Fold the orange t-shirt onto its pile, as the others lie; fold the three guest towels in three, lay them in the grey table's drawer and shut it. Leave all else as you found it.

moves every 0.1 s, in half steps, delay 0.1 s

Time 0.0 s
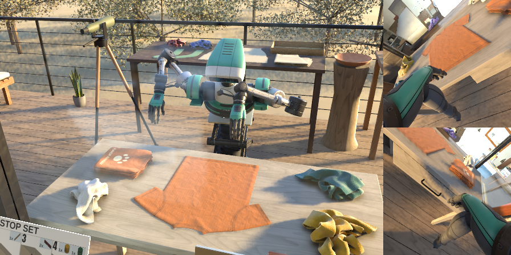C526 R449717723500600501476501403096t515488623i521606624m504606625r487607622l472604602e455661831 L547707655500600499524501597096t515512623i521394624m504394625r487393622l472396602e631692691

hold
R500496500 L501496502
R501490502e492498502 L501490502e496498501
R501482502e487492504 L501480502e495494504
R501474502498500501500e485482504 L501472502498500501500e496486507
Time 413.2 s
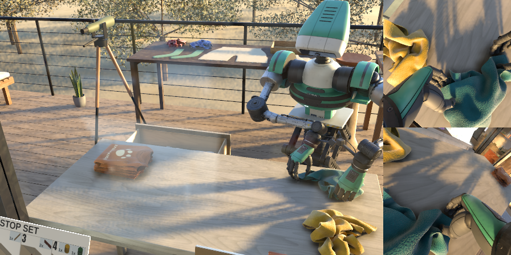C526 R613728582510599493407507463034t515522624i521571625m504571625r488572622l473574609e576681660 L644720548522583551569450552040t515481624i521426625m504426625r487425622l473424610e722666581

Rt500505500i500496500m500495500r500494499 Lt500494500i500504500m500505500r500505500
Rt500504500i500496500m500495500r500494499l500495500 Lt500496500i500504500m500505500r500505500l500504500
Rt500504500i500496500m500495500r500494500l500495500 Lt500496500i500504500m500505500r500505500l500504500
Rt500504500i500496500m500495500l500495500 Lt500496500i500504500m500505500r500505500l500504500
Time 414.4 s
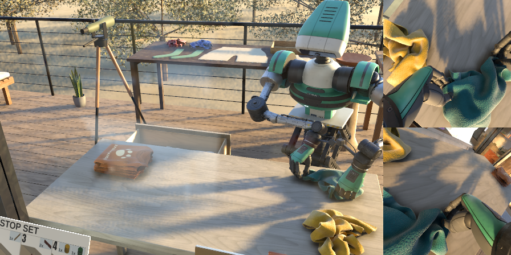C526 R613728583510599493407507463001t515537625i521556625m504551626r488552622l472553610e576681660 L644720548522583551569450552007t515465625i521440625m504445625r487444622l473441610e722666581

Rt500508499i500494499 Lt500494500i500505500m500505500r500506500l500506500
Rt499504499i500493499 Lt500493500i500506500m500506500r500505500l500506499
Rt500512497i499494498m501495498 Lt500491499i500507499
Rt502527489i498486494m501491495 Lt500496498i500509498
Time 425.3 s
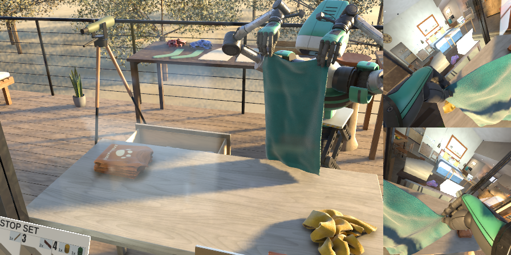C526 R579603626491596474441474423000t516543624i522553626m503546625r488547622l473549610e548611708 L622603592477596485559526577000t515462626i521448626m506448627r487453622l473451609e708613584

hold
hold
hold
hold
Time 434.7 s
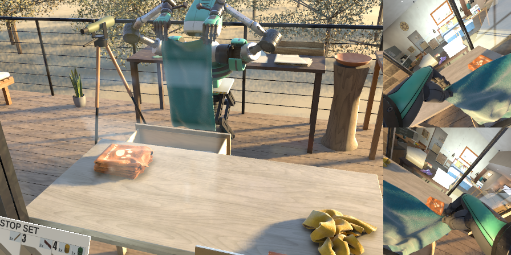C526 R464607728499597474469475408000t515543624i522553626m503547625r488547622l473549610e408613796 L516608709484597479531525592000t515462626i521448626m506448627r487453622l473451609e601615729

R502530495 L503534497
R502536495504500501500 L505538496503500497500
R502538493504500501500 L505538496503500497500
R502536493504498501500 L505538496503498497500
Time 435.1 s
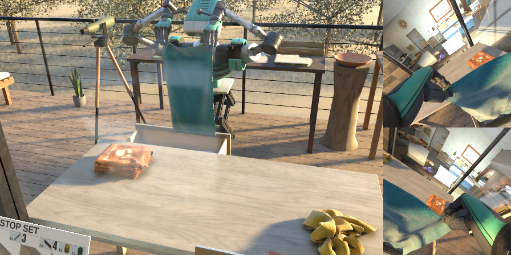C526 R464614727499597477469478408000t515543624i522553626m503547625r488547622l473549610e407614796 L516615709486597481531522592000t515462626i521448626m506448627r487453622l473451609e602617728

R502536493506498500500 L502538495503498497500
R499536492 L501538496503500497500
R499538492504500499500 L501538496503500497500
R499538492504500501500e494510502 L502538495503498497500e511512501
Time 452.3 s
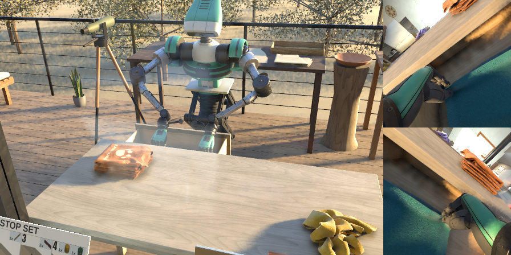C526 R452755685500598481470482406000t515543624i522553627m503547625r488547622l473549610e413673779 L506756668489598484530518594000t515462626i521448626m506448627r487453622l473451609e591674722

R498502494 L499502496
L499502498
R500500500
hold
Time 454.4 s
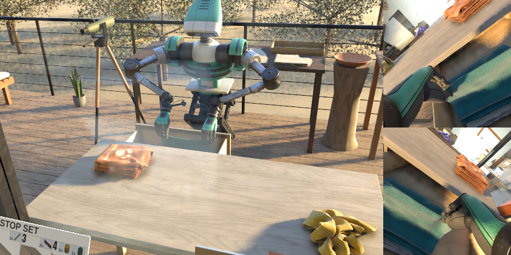C526 R457735702502599490469491405000t515543624i522554627m503547625r488547622l473549610e404663787 L512737685492599493531509595000t515461626i521448626m506448627r487453622l473451609e604664723

R509464533508500497500 L511466532508500497500
R509466533508500497500 L511468532508500497500
R511470532508500499500 L512472534508500497500
R511472532508500499500 L510474535509500497500
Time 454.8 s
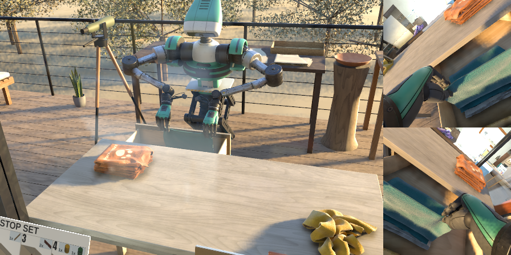C526 R460728709504600495469497405000t515543624i522554627m503547625r488547622l473549610e402658789 L514730692494600498531503595000t515461626i521448626m506448627r487453622l473451609e607660725

R512476534509500497500 L511476532509500497500
R509478533509500497500 L510478530509500497500
R510480530509500497500 L510482530509500497500
R510484530509500497500 L508484529509500497500
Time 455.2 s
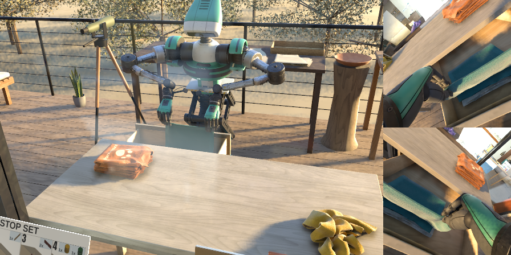C526 R462722717506600502469504405000t515544624i522554627m503547625r488547622l473549610e400655792 L517724700496600506531496595000t515461626i521448626m506448627r487453622l473451609e611658726

R509486526508500497500 L509486526508500497500
R508488525508500497500 L508488525508500497500
R508490523508500497500 L508490523506500498500
R505492521506500498500 L507492519506500498500e504488501
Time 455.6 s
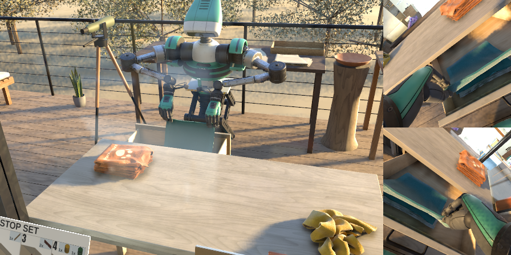C526 R464719723508599508469510405000t515544624i522554627m503547625r488547622l473549610e399654793 L519722706498599511531490595000t515461626i521447626m506448627r487453622l473451609e612657727

R506492517504500499500 L506492517506500498500
R505494513504500499500e500490500 L505494513
R504494511504500499500 L504496511504500499500
R503496509 L503496509
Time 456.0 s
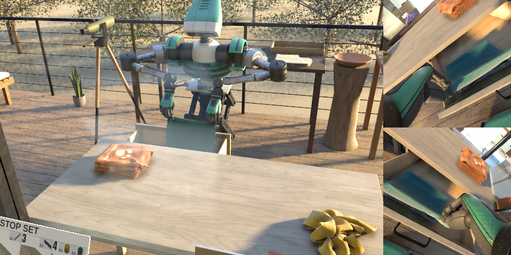C526 R465718726509599511469513406000t515544624i522554627m503547625r488547622l473549610e399653794 L520720709499599514531487594000t515461626i521447626m506448627r487453622l473451609e613655727

R502498506502500499500
hold
L500500500
hold
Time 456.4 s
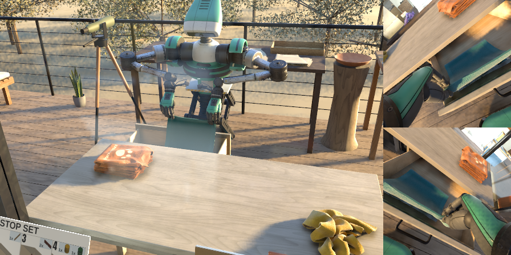C526 R466717728510599512469515406000t515544624i522554627m503547625r488547622l473549610e399653794 L520720710499599515531486594000t515461626i521447626m506448627r487453622l473451609e613655728

hold
hold
hold
hold
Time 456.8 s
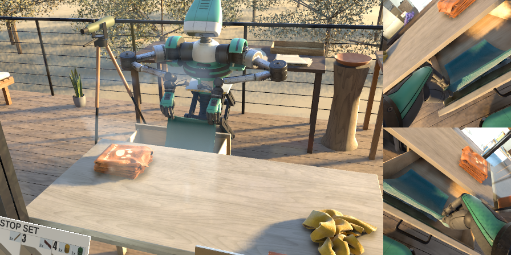C526 R466717728510599512469515406000t515544624i522554627m503547625r488547622l473549610e399653794 L520720710499599515531486594000t515461626i521447626m506448627r487453622l473451609e613655728

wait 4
R501498502 L501498504
R502498506 L501496508502500499500
R501496510502498499500 L502496512
R503496514504498499500 L503494516504498499500
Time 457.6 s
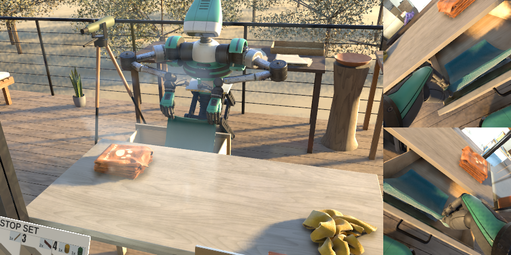C526 R466717728510599512469515406000t515544624i522554627m503547625r488547622l473549610e399653795 L520720711499599516531485594000t515461626i521447626m506448627r487453622l473451609e613655728

R505496513504498499500 L507494519
R505496513 L507494519504498499500
R505496513504498501500 L503494516504498499500
R505496513 L503494514504498499500
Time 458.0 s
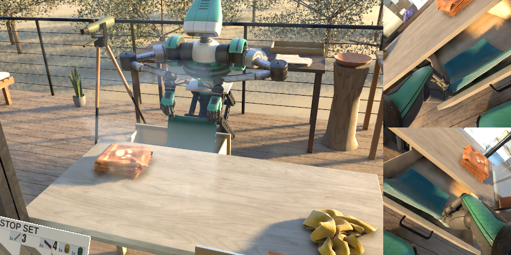C526 R467717731510598515471517406000t515544624i522554627m503547625r488547622l473549610e398652795 L521719715500598518529483594000t515461626i521447626m506448627r487453622l473451609e614655728

R503498509502498499500 L502496512
R502498506 L503498508502500499500
hold
hold
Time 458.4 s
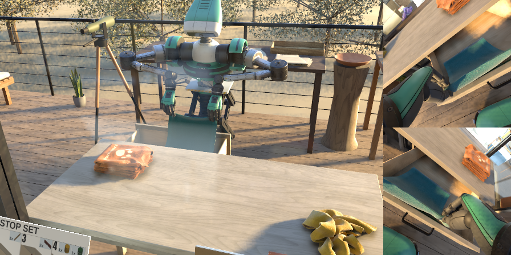C526 R467716733510598516472519406000t515544624i522554627m503547625r488547622l473549610e398652796 L522718717500598520529481594000t515461626i521447626m506448627r487453622l473451609e614655728

hold
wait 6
R499500496 L499500496
R497500491496500501500 L497500492496500501500
R495502485494502502500 L495500485494500502500
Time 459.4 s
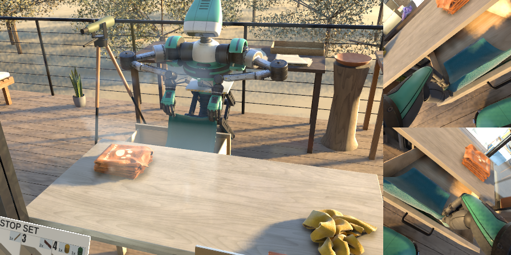C526 R467716732510598516472518406000t515544624i522554627m503547625r488547622l473549610e398652796 L521718716500598519529482594000t515461626i521447626m506448627r487453622l473451609e614655728

R493504481491502503500 L493502479492502503500
R492506475488502502500 L491504474490502501500
R491508469486502503500 L491508469488502502500
R489512468487502505500 L490510465487502505500
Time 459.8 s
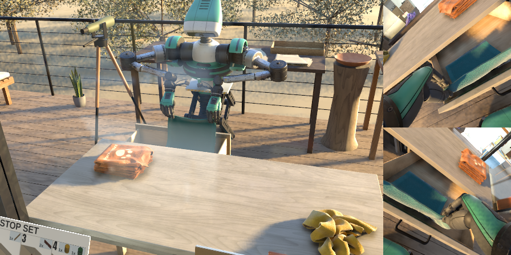C526 R465717728508599509470511405000t515544624i522554627m503547625r488547622l473549610e398653795 L520719711499599513530488595000t515461626i521447626m506448627r487453622l473451609e613655728

R490516470489502504500 L489514468487502505500
R490520470489500504500e504506492 L489518468489500504500
R490522470489500504500e505506490 L490522470489500504500
R492524471489500504500 L491524469489500504500
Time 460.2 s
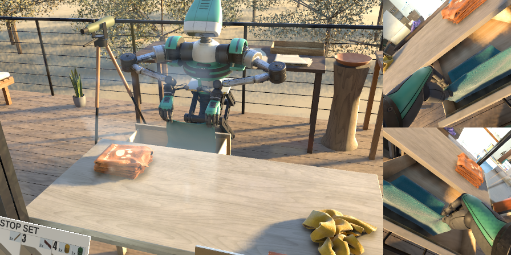C526 R463722719505600499469501405000t515544624i522554627m503547625r488547622l473549610e400655793 L517723703496600503531498595000t515461626i521447626m506448627r487453622l473451609e611658727

R492526471490500501500 L490526472491500503500e490508495
R490526472492500501500 L491526474491500503500e487506494
R491526474492500503500 L491526474491500503500
R492528475492500503500 L491528474492500503500
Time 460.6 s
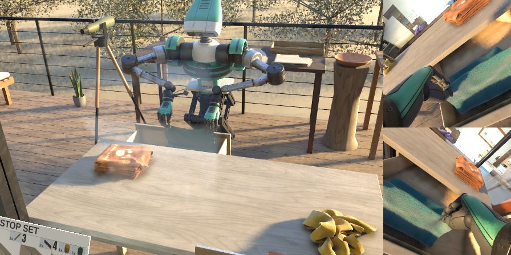C526 R461728713503600493469495405000t515544624i522554627m503547625r488547622l473549610e401659791 L515729696494600497531505595000t515461626i521448626m506448627r487453622l473451609e609660726

R491526474492500503500 L490526472492500503500
R491528474492500503500 L493528473492500503500
R491526474492500503500 L493528473492500503500
R492528475492500503500 L491528474492500503500
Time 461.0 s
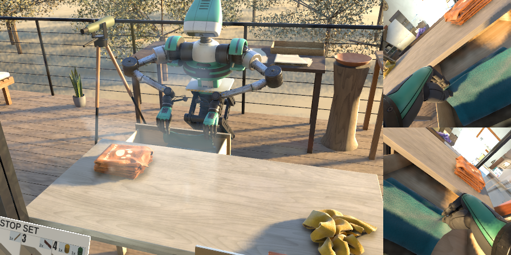C526 R459734707501599488469489405000t515544624i522554627m503547625r488547622l473549610e403662789 L513735690492599491531510594000t515461626i521448626m506448627r487453622l473451609e606663725

R491528474492500503500 L491528474492498503500
R491528474494500502500 L491528474494500502500
R491526474494500502500 L493528473495500504500
R493528475494500500500e511510488 L493528473495500504500
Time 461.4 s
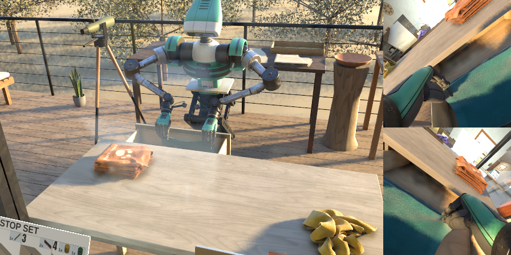C526 R457740701500599484470485406000t515544624i522554627m503547625r488547622l473549610e405666787 L511741684491599487531515594000t515461626i521448626m506448628r487453622l473451609e603667724

R492528475494500500500 L492528475494500502500
R491528474494500502500 L491528474494500502500e478510493
R492528475 L491528474
R492528475 L493524473
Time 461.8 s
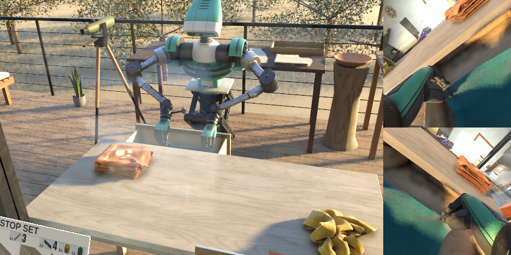C526 R455746696499598481470482406000t515544624i522554627m503547625r488547622l473549610e407668784 L509747679489598484531518593000t515461626i521448626m506448628r487453622l473451609e600669723

R492524477500502500500 L492524477
R493522481 L493522479500500500500
R494520483 L493520481
R495518485500500500500 L494518483
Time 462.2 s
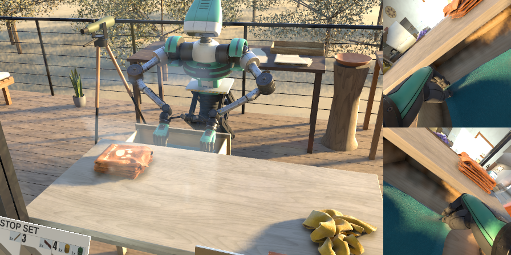C526 R454752691499598481469482407000t515544624i522554627m503547625r488547622l473549610e411671781 L508752673489598484531518593000t515461626i521448626m506448628r487453622l473451609e595672722

R495516487 L495514485502500499500
R496514489 L496512489
R497512492 L497510491
R498508494 L497508492
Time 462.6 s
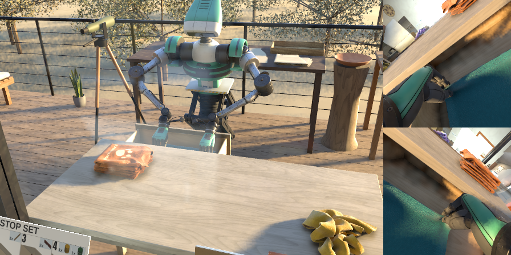C526 R453755689499598482469482407000t515544624i522554627m503547625r488547622l473549610e412673780 L507756671490598486531517594000t515461626i521448626m506448628r487453622l473451609e593673722

R498506494502500499500 L498504494
L501502496
hold
hold
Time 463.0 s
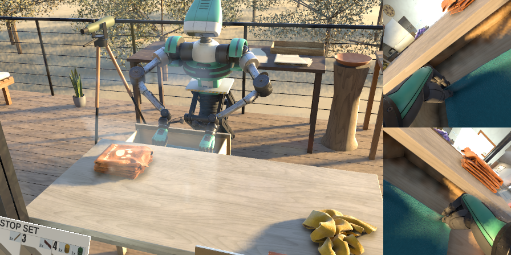C526 R453756688499598483469483406000t515544624i522554627m503547625r488547622l473549610e413673779 L507756670490598485531517594000t515461626i521448626m506448627r487453622l473451609e592674722

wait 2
R497500499496500501500 L501498502497500499500i498523488m499516491
R497498497494500500500t503527485i497483492m502496496r499505500l499505500e498498501 L501498502496500499500t504467484i499515493m499509494r500495500l499495501
R497498499492500501500t501503496i499501499m500510500r500510500l498513501 L500498500492500503500t501492495i500499498m498495498r500487500l498489501
R499498496491498503500t500486500i500509498m500515500r499521502l499521501 L501498497491500503500t500509498i500485500m498491497r500485500l499483501
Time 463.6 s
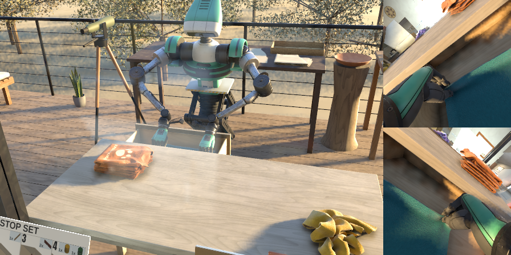C526 R452756687499598479469480407000t514544624i519555626m503548625r487549622l472551610e413673779 L507756670490598483531519593000t515461626i522447626m505446627r487450622l472449610e593674722

R499502496491500503500t500481501i502511498m501514500r500515500l500514500 L501500496491500503500t500513499i499487499m499488498r501490499l500488500
R498500494489500504500t499480502i501510498m501514500l501507499 L498500494489500504500t500515500i499488499m500489499r500491500l501494499
R497500492487500505500t500492500i500505500m501507500l501502499 L497502491487500505500t500507501i500497500m500494501l501495499
R497500491485500505500t500499500 L497502491487500505500t500501500
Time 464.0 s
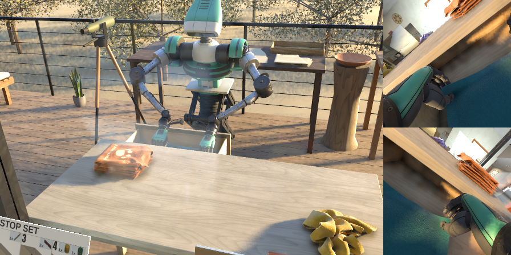C526 R452756686496596472470472409026t515526624i521568625m504566625r487566622l472568610e413676781 L506756668487596475530528591025t515473624i521433625m504433625r487435621l472435609e593677723

R498498488485500505500m500499500 L496498489487500505500m500501500r500499500l500497500e494508502
R498498488487500505500 L495498487485500505500i500501500m500501500e494506502
R497496486487500505500 L495496487485500505500
R496494489486500503500t500501500 L494494489487500505500
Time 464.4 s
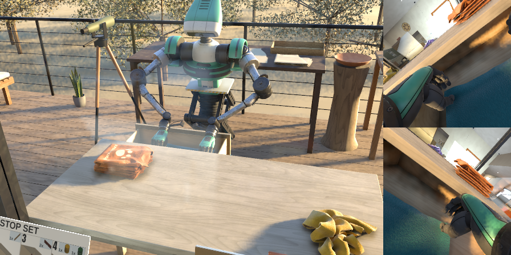C526 R451755683493592462471462412025t515527624i521567625m504566625r487566622l472569609e415678781 L505756665484592465529538588025t515473624i521433625m504433625r487433622l472431609e592679724

R496490489488500502500 L494488489489500504500
R497484491491500503500 L497484491491500503500
R497478492 L498478494
R499472498 L499472498
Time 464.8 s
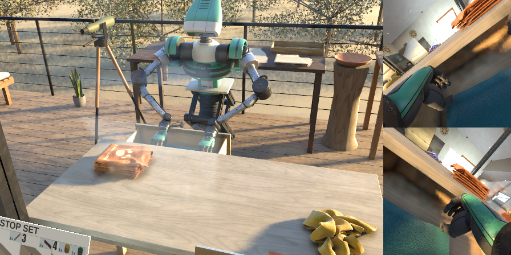C526 R450753681491589456472455415024t515527624i521567625m504566625r487566622l472569609e415679781 L504753663482589459528545585024t515473624i521433625m504433625r487433622l472431609e592680724

R501464502502500499500e485476501 L501464502502500499500
R503458508504500499500e484470501 L504458505504500499500
R502452512508500497500e480468505 L504452511508500497500
R506448517511500496500e479464507 L504450518511500496500
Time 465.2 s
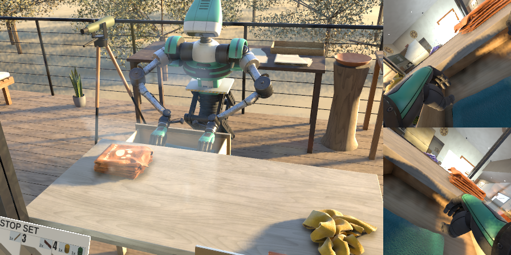C526 R450745681492590457472456415024t515527624i521567625m504566625r487566622l472569609e411673782 L505745663482590460528544585024t515473624i521433625m504433625r487433622l472431609e596674723

R506446523515500495500e477462508 L508448523515500495500
R509444526517500494500e478458510 L509442526517500494500
R510444530519500493500 L510444530519500493500
R511444532519500493500 L511444532519500493500
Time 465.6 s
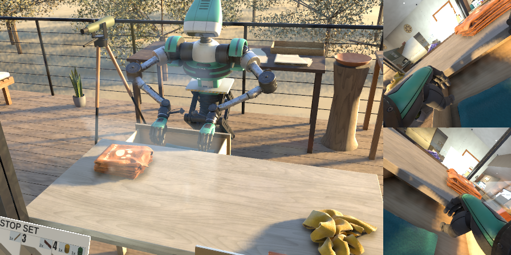C526 R452734687495594467470467410024t515527624i521567625m504566625r487566622l472569609e406665784 L506734669485594470530533590024t515473624i521433625m504433625r487433622l472431609e600666723

R510450535520500495500 L511448532519500493500
R511452532518500496500 L509450533519500493500e514462497
R510456530517500494500 L508456529519500493500
R509464526519500493500 L509464526517500494500
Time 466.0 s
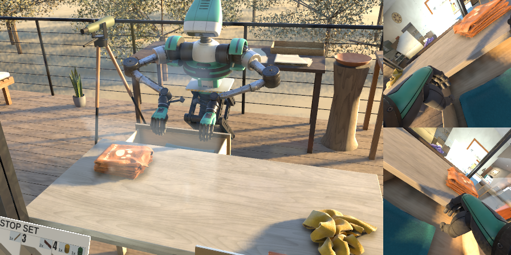C526 R454723694499598480469480407024t515527624i521567625m504566625r487566622l472569609e403659787 L509723677490598484531519593024t515473624i521433625m504433625r487433622l472431609e604659722

R505470521517500494500e496472501 L507472521515500495500
R506478517515500495500 L506478517515500495500
R504486511509500497500 L504484511511500496500
R502490506506500498500 L502490506506500498500
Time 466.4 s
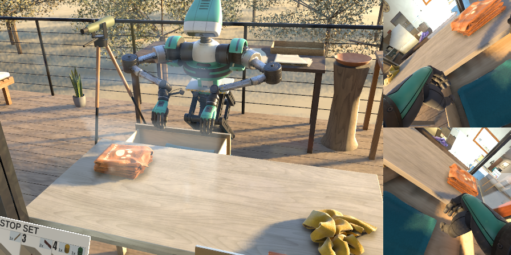C526 R456717699503600491469492405024t515527624i521567625m504566625r487566622l472569609e403654787 L510718681493600495531507595024t515473624i521433625m504433625r487433622l472431609e605656723

R501494504
L501498502
hold
hold
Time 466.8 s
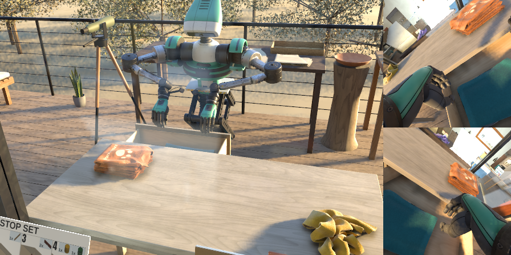C526 R456716700504600493469494405024t515527624i521567625m504566625r487566622l472569609e402654787 L511717682494600496531506595024t515473624i521433625m504433625r487433622l472431609e605656723

hold
B501503499
R500500500 B502508498
B503514496
B505520495
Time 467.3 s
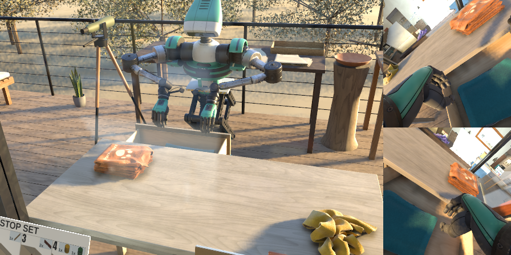C526 R457717699504600492468494405024t515527624i521567625m504566625r487566622l472569609e404654787 L511717681494600496532506595024t515473624i521433625m504433625r487433622l472431609e606656721

B507526493
B508532491
L501500497 B509537490
B511542489
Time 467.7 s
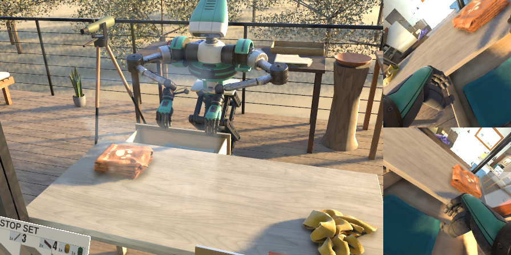C526 R463717695504600492466494406024t515527624i521567625m504566625r487566622l472569609e412654783 L518717676494600496533506594024t515473624i521433625m504433625r487433622l472431609e613656714

B512547487
B513551486
B514555485
B515559484
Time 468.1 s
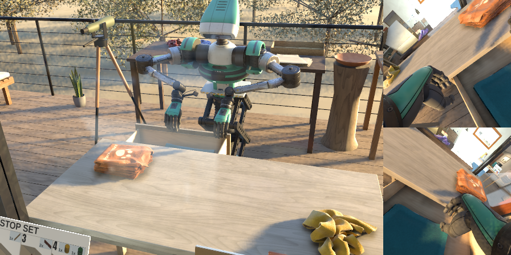C526 R476717686503600492463494407024t515527624i521567625m504566625r487566622l472569609e428654776 L529717664494600496537506593024t515473624i521433625m504433625r487433622l472431609e626656699

B516563483
B517565483
B518568482
B519570481
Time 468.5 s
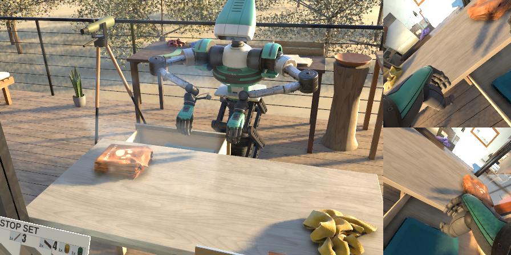C526 R494716671503600492458494410024t515527624i521567625m504566625r487566622l472569609e454654762 L546717647493600497542506591024t515473624i521433625m504433625r487433622l472431609e647656673

B519571480
B519571480
B519572481
B519572481
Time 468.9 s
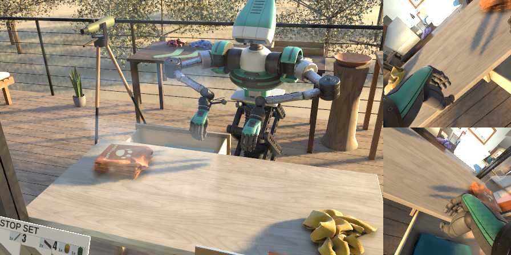C526 R510717657502600492453494412024t515527624i521567625m504566625r487566622l472569609e471654752 L560717630493600497547506588024t515473624i521433625m504433625r487433622l472431609e660656654

B518572481
B518571481
B518570481
B518567481
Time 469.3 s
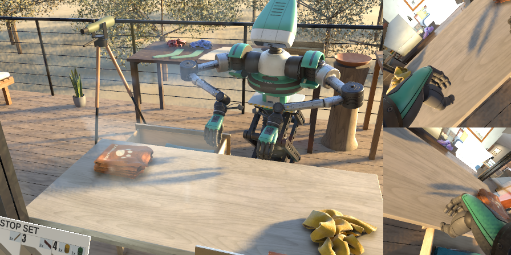C526 R529716637502600492448494415024t515527624i521567625m504566625r487566622l472569609e499654733 L578717608493600498552506585024t515473624i521433625m504433625r487433622l472431609e681655622

B517564482
B516561483
B515559484
B514555485
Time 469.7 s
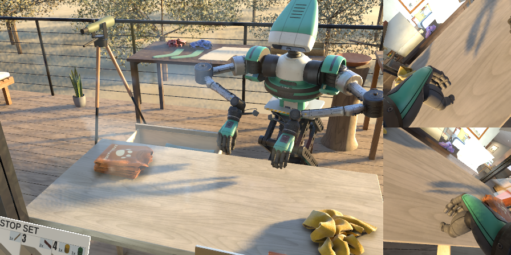C526 R543717621501600492443494418024t515527624i521567625m504566625r487566622l472569609e518654719 L590717589493600498557506582024t515473624i521433625m504433625r487433622l472431609e693656599

B513551487
B512546488
B511541489
B509536490
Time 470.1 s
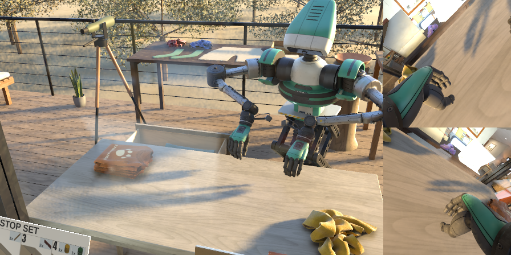C526 R552717610501600492440494420024t515527624i521567625m504566625r487566622l472569609e529654710 L598717576493600498559506580024t515473624i521433625m504433625r487433622l472431609e700656585

B507531492
B506525493
B505519495
B504513496
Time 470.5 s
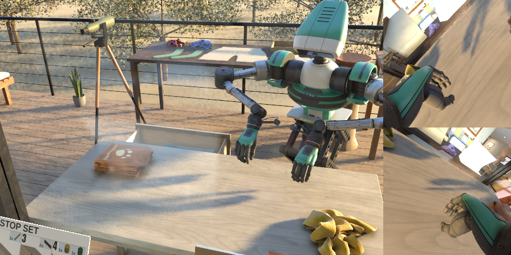C526 R559717601501600492438494421024t515527624i521567625m504566625r487566622l472569609e537654702 L604717566493600499562506579024t515473624i521433625m504433625r487433622l472431609e706656572

B502507498
hold
hold
hold
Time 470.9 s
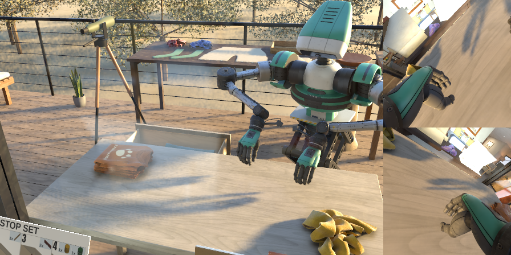C526 R560717599501600492438494422024t515527624i521567625m504566625r487566622l472569609e540654700 L605717563493600499562506578024t515473624i521433625m504433625r487433622l472431609e707656569

hold
hold
L509496492t500503500i500497500m500497500r500497500l500497500
L518492488t500506500i500494500m500494500r500494500l500494500
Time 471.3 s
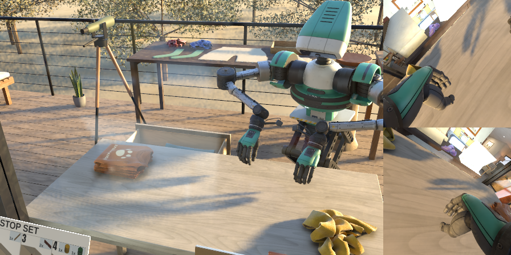C526 R560717599501600492438494422024t515527624i521567625m504566625r487566622l472569609e540654700 L605717564493600499562506578024t515473624i521433625m504433625r487433622l472431609e707656569

L529488479497502500500
L537486470
L550484457497502500500
L556484449497504500500
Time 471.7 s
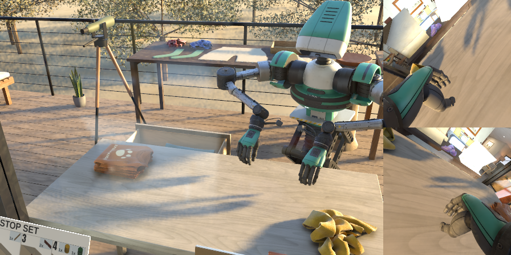C526 R560717599501600492438494422024t515527624i521567625m504566625r487566622l472569609e540654700 L610715559493600497563507577036t515478624i521428625m504428625r487428622l473425609e714654570

L560486443497504500500
L561488439496504501500
L562490437
L560494438497502500500
